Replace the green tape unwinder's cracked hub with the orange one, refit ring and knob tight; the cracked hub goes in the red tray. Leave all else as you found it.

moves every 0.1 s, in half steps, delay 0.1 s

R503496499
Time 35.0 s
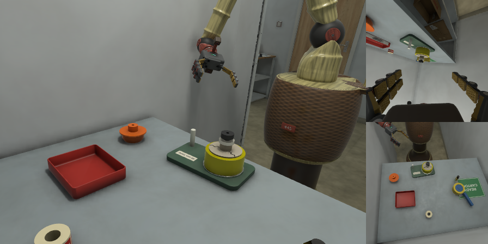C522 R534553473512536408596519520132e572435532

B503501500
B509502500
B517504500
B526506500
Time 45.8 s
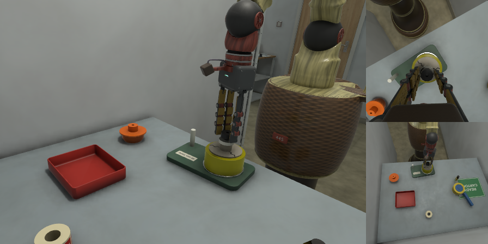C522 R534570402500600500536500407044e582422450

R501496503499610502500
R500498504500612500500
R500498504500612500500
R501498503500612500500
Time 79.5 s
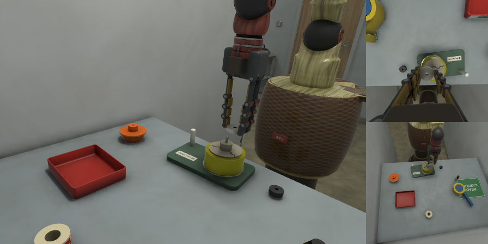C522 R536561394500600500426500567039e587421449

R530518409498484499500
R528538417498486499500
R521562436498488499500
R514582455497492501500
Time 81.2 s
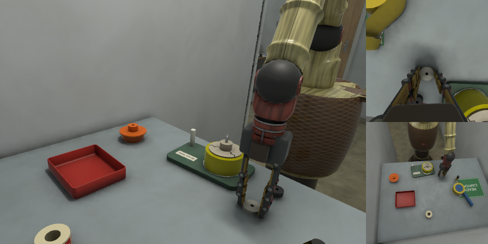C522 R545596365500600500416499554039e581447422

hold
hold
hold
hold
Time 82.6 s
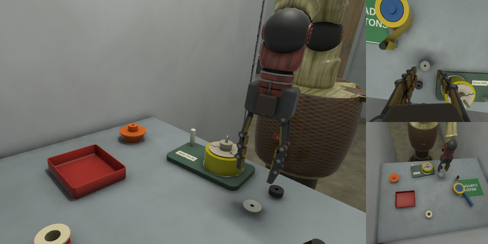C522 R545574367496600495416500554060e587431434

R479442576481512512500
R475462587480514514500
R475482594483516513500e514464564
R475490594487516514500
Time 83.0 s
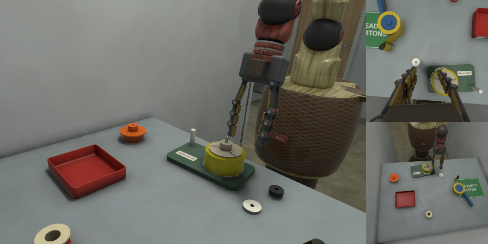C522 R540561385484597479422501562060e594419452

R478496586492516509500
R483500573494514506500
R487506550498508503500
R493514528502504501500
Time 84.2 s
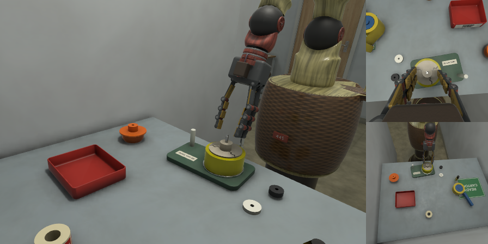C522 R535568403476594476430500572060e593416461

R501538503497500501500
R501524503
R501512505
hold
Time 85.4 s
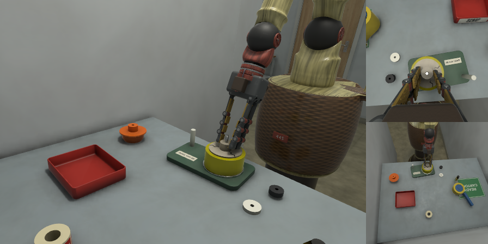C522 R535577404475594476430500572033e589421457

hold
hold
hold
hold
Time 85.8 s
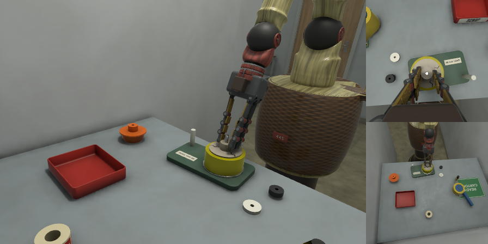C522 R535577404475594476430500572032e589421457

hold
R499478502
R499460502
R501444503
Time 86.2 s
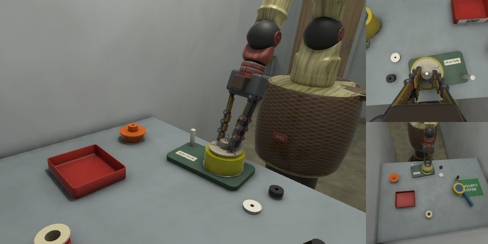C522 R535574404475594476430500572032e589420458

R502442501
R501440503
R499438502
R499436502
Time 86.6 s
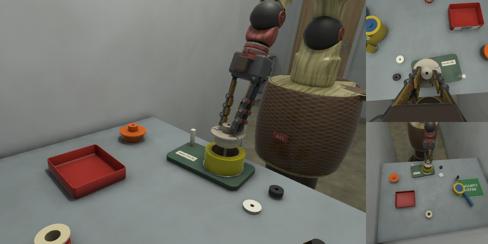C522 R535564404475594476430500572031e595414464

R493436500
R477448500500502500500
R454460496500506500500
R428480493500508500500
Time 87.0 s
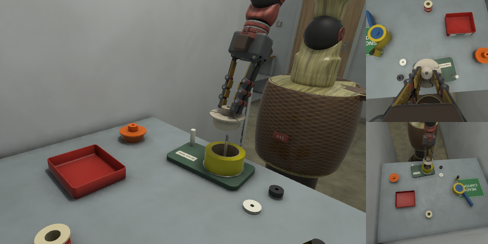C522 R532551403475594476431500572031e600410469

R407492490500510500500
R399498490500512500500
R399496490499512502500
R401494491500510504500
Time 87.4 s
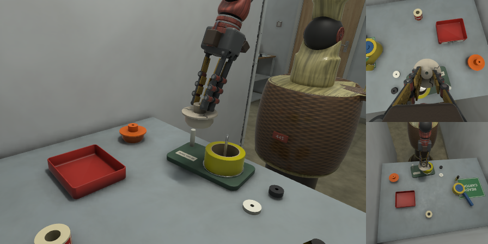C522 R515550400475594478436501577031e591413465

R401496491500508504500
R400496488499508502500
R399496487499508502500
R399496487499508502500
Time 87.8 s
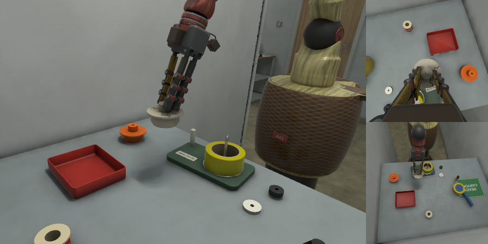C522 R490549397473594480442501581031e578420460

R400496488498508503500
R400496488498508503500
R402496489501506503500
R402504489501506503500
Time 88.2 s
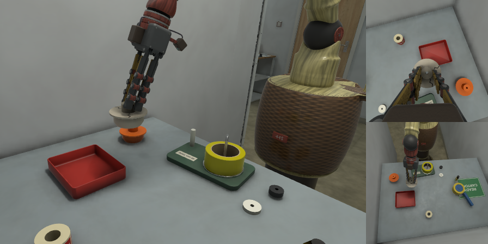C522 R468549393472594482446500584031e565429455

R406516487499506502500
R415538490498506503500
R429558491498504503500
R453574493
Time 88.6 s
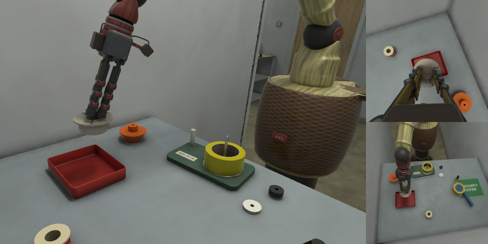C522 R448556391471594483450500586031e551443451

R474574497
R491560499
R500538500499502502500
R504516500
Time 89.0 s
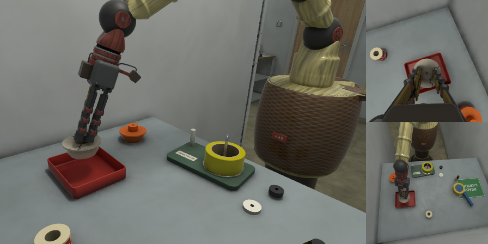C522 R442571390470594483450500587031e544456448

hold
hold
hold
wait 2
R504494500
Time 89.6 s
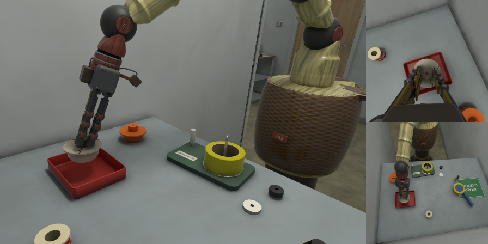C522 R442572390470594483451500587031e543457448

R505494499
hold
hold
hold
R502516501
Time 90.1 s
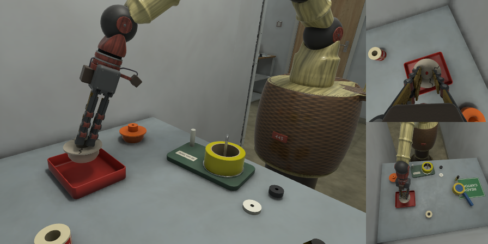C522 R442572389470594483451500587031e543457448

R502536501
R503548502
R502544501
R503534502
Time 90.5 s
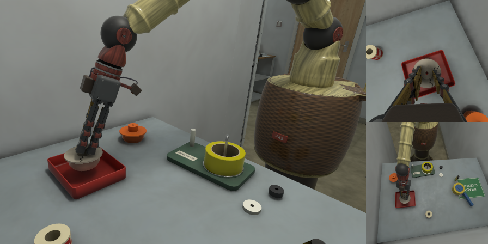C522 R442579389470594483451500587031e542461447

R504522500499500502520
R504508500
hold
R503502502
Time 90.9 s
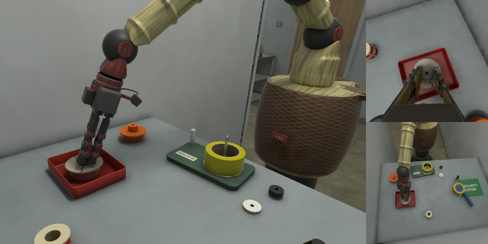C522 R442585389470594483451500587031e541464446

R502500501
hold
hold
hold
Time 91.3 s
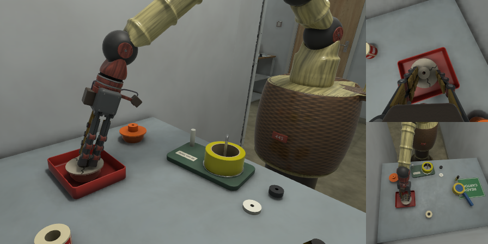C522 R442586389470594483451500587051e540465446

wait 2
R502480501
R503458502502500501514
R503432506
R509422517
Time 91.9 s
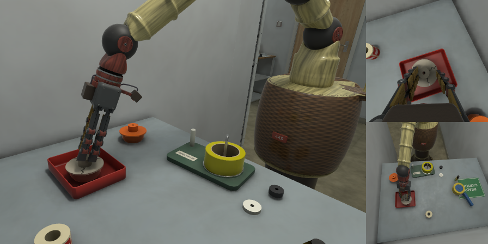C522 R442581390470594483451500587052e541462446

R515428539500504500500
R523450560501506498500
R530474580501508498500
R533490591501510498500
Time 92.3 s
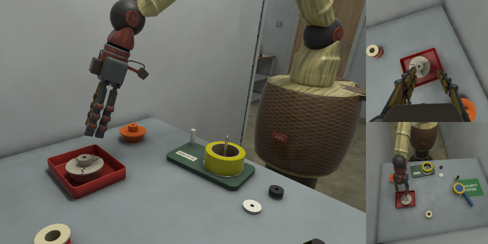C522 R446568399469594484453500588065e546450452

R534496596501510498500
R535496595501510498500
R537496596501510498500
R538496594502512497500
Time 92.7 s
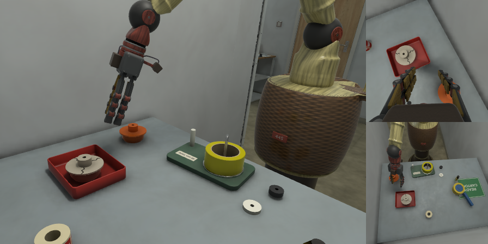C522 R452568417469594486459500591066e551440462

R536496593502512497500
R533498591503512499500
R530510580503510499500
R525520561501508498500
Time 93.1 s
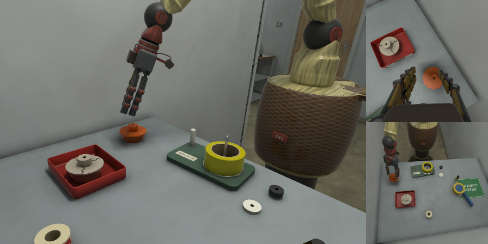C522 R460568440468594489468500595066e555434471

R515530534501506498500
R506530513
R505518503
hold
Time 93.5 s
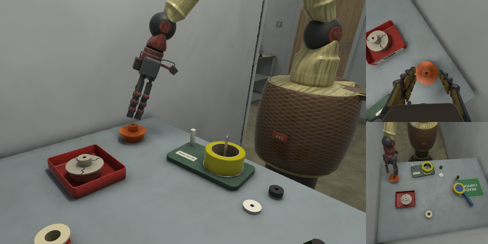C522 R462575446469595491471500596066e554435474

hold
hold
hold
R501512498500500500483
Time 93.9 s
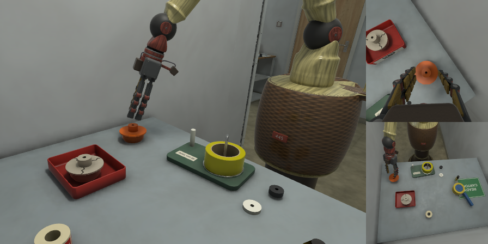C522 R462575446469595491471500596066e554435474

R501528494
R503540495
R503540499499498502500
R504534500
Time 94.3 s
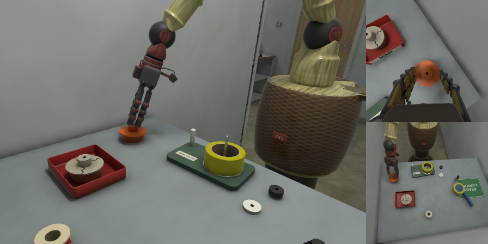C522 R462582445469595491471500596064e552438473

R504524500
R503508499
hold
hold
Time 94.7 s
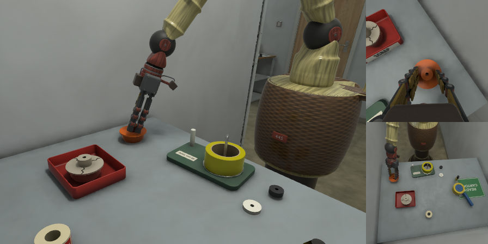C522 R462587445469594490471500596049e549442472

R503496502500500500473
hold
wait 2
R503496499
hold
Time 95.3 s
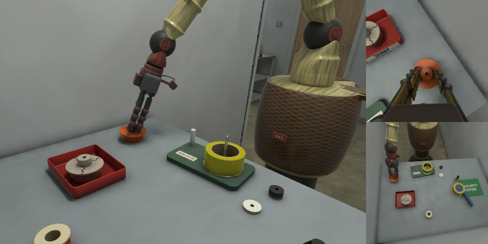C522 R462587446469594490471500596039e549442472

hold
hold
hold
hold
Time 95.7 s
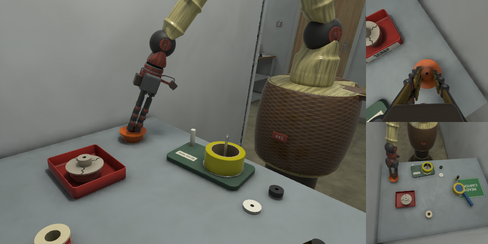C522 R462587446469594490471500596032e549442472

hold
hold
R503478499
R503458499
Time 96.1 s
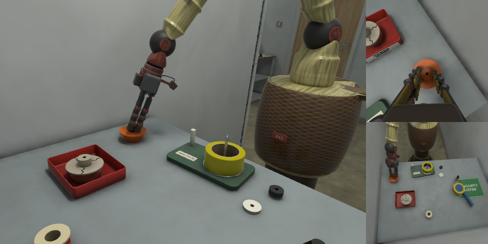C522 R462586446469595490471500596032e549442472

R502430501
R504412500
R510398494
R521400487500498500500
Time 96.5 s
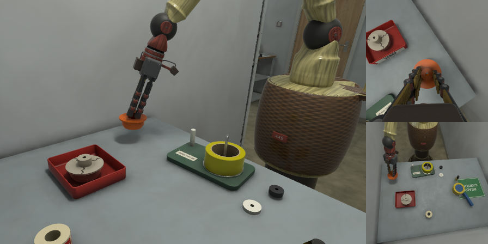C522 R463574446468594490471500596032e555434474

R539410476500494500500
R554422467500492500500
R571442458501490498500
R581462452501488498500
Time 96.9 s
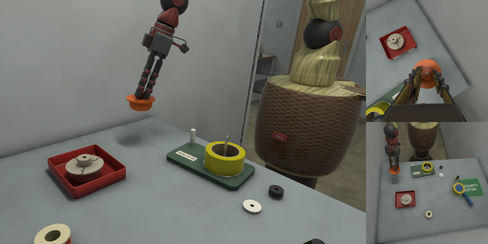C522 R472554440468594489466500594032e567423475

R586480448500486500500
R588490447500484500500
R588496447498482499500
R590498448499482497500
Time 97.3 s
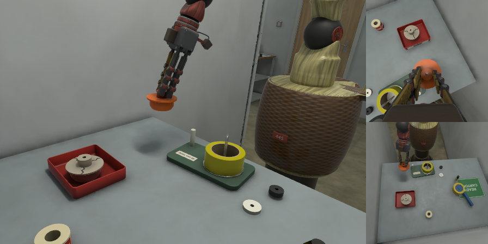C522 R490551429470594486457499590032e580416473

R588496447499482497500
R588496447498482499500
R590496448498482499500
R590496448500482500500
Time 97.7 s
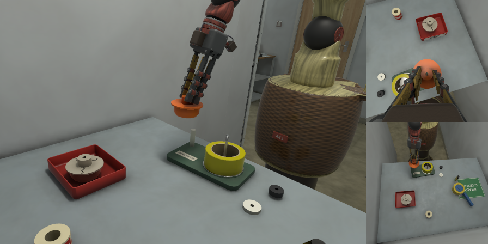C522 R509551418472594482445499584032e589413471

R588496447501480498500
R587498449499480497500
R576500456498482499500
R561504466498484499500
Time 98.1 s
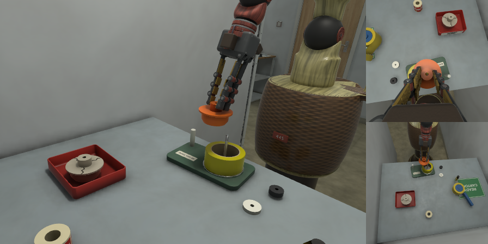C522 R526551409474594480435499576032e598411470

R538514478499490497500
R518520489499494497500
R505516499
hold
